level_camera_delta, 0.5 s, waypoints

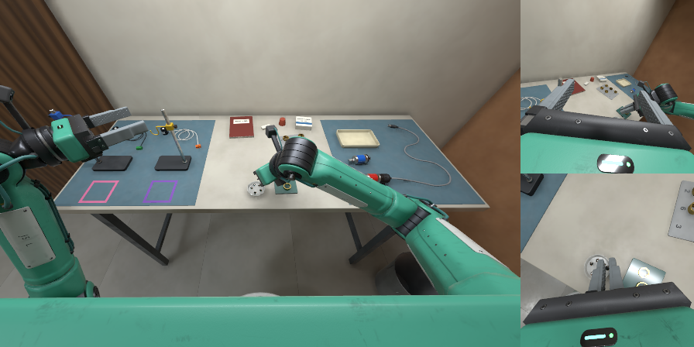R 12 469 387, -33 83 46, 80 -1 59, 8. L -273 241 350, 73 7 68, 68 -18 -71, 110. Camera 534, 0 77 64, 100 0 0

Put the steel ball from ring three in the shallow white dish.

R483517475499483501498 L500500500500500500500
